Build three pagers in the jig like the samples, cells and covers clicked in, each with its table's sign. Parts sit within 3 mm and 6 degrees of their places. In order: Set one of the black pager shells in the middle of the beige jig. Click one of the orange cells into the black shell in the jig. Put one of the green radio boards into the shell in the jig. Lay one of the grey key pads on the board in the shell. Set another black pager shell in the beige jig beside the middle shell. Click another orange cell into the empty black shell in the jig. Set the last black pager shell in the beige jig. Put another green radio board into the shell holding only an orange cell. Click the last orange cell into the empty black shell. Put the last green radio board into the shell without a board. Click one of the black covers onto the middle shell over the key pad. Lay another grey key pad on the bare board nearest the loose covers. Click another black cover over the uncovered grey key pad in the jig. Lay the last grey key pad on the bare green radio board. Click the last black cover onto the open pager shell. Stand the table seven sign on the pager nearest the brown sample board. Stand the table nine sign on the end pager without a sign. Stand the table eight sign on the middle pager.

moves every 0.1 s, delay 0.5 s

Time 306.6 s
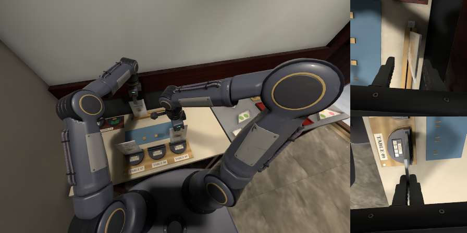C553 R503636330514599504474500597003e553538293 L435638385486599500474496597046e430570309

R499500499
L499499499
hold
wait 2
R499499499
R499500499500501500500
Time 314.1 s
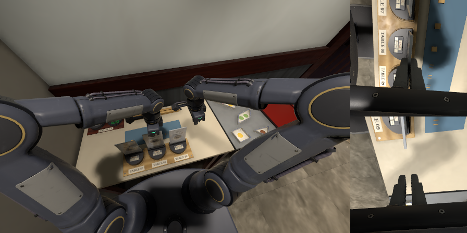C553 R525630336514599503475500597008e564538282 L470636322486599497477500597003e431541274

L500504499
L500504498
L500505499
L500505499
hold
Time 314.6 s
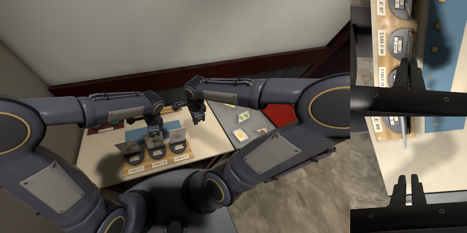C553 R525630336514599503475500597008e564538282 L470638322486599497477500597003e431541275

hold
L500500499500500500510
L500500499500500500506
hold
hold
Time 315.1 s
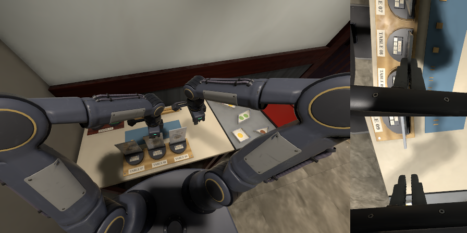C553 R525630336514599503475500597008e564538282 L470641322486599497477500597003e431542276

hold
hold
hold
hold
L499494499
L499487499
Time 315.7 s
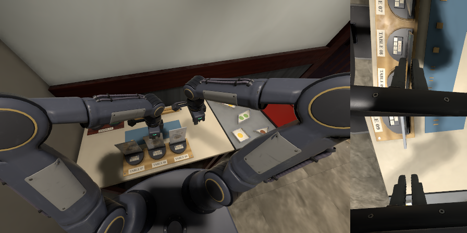C553 R525630336514599503475500597008e564538282 L470641322486599497477500597008e432542276

L500482499
L500479499
L500480499
L498485498
L485492495
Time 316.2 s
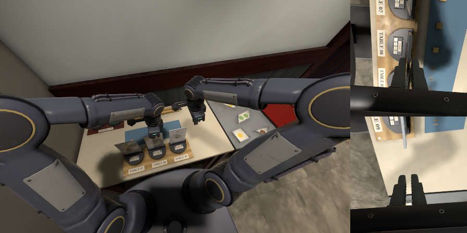C553 R525630336514599503475500597008e564538282 L470640322486599497477500597008e431541276

L471497491
L459499488
L453499486
L451500485
L450500485
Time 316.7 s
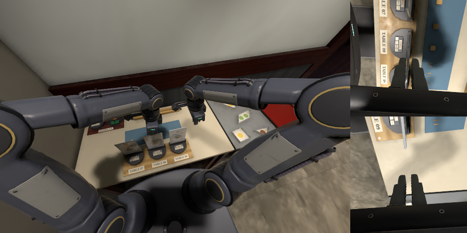C553 R525630336514599503475500597008e564538282 L469630321486599497477500597008e429540271

L449499486
L451499486
L452499486
L455499487
L465499489
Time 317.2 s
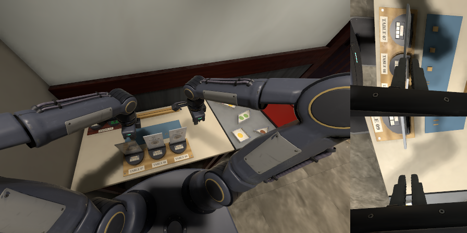C553 R525630336514599503475500597008e564538282 L445630315487599497477500597008e420538257

L475500492
L488499496
L497499498
hold
hold
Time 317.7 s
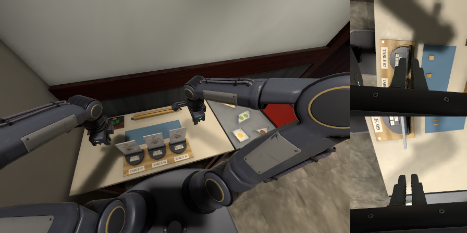C553 R525630337514599503475500597008e565538283 L418630308487599497477500597008e415538240

hold
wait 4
L509500501500500500532
L518500504
L527500507
L534501509
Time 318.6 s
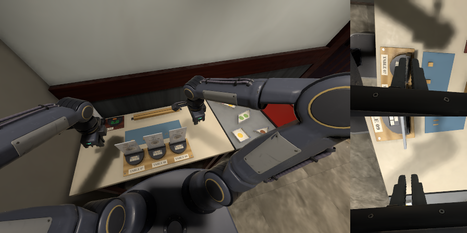C553 R525630337514599503475500597008e565538283 L415630307486599497477500597008e415538239

L535500509500499500500
L532500507
L524500505
L516500503
L508500501
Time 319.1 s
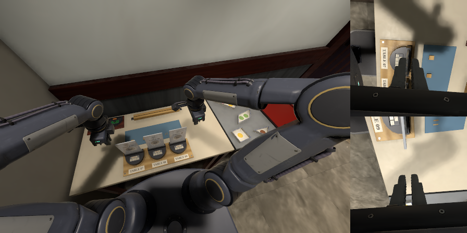C553 R525630337514599503475500597008e565538283 L424630310486599497477500597008e415538242

hold
hold
hold
hold
hold
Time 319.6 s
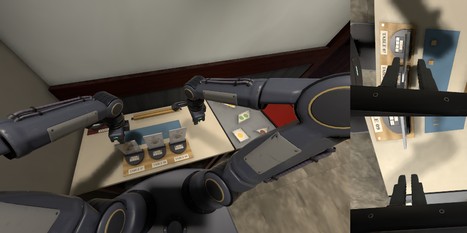C553 R525630337514599503475500597008e564538282 L437631313486599496476500597035e417538250

hold
hold
hold
L499499499
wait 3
L501507499
L501514499
L500517499
L500518499
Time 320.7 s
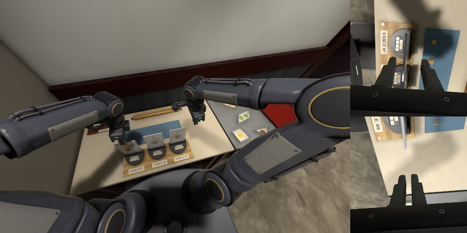C553 R525630337514599503475500597008e564538282 L437631313486599496476500597040e417538251

L500516499
L500511499
L500506499
hold
hold
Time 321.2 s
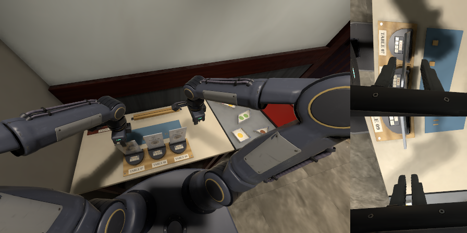C553 R525630337514599503475500597008e564538282 L437637313486599496476500597040e417538254

hold
L500499499501500500460
hold
hold
hold
hold
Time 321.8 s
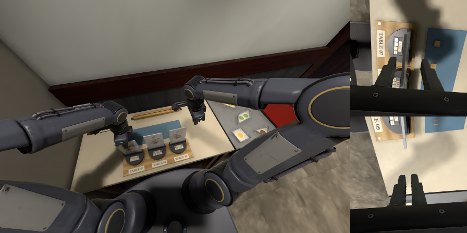C553 R525630337514599503475500597008e565538282 L437641313486599496476500597040e417539257

hold
hold
hold
hold
hold
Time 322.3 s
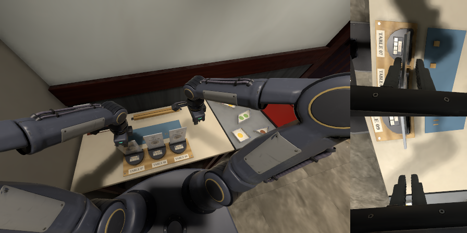C553 R525630337514599503475500597008e564538282 L437641313486599497476499597016e417539256

L500499499500500500510
L500499499500500500506
hold
hold
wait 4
L501494499
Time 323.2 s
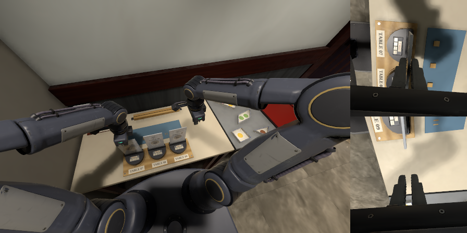C553 R525630337514599503475500597008e564538282 L437641313486599497476500597008e417539256

L501487499
L500482499
L500480499
L500481499
L498485498
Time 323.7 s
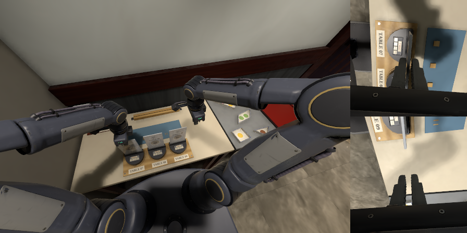C553 R525630337514599503475500597008e565538282 L437641313486599497476500597008e417539256

L485491495
L471497491
L461499488
L458499488
L465499490
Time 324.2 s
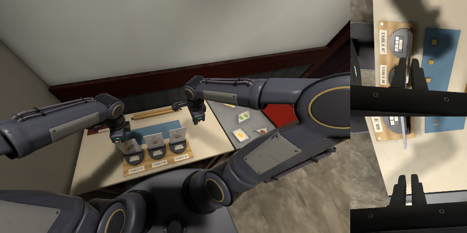C553 R525630337514599503475500597008e564538282 L437631313486599497476499597008e417538251

L475500492
R501500499 L487500495
hold
hold
hold
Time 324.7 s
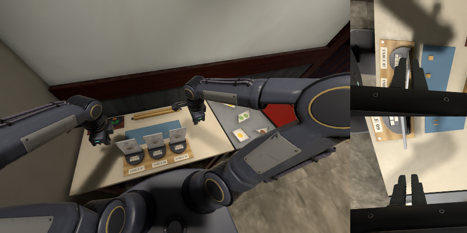C553 R525630337514599503475500597008e565538283 L418630308487599497476500597008e415538240

L500499499
hold
R500499499500500500532 L500499499500500500532
hold
hold
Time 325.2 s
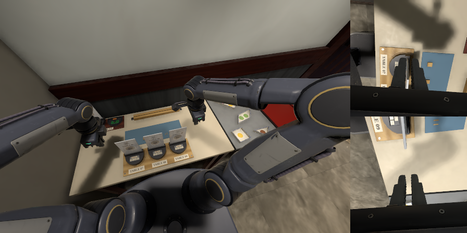C553 R525630337514599503475500597008e565538283 L414630307486599497476500597008e415538239

hold
hold
hold
hold
hold
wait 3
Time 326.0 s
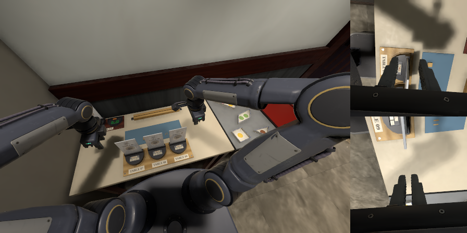C553 R525630337514599503475500597008e565538283 L414630307486599497476500597040e415538239

hold
hold
hold
hold
hold
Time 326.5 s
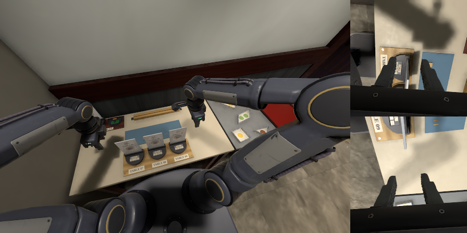C553 R525630337514599503475500597040e565538283 L414630307486599497476500597040e415538239

hold
hold
hold
hold
hold
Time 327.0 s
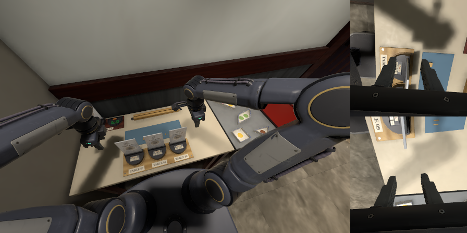C553 R525630337514599503475500597040e565538283 L414630307486599497476500597040e415538239

done
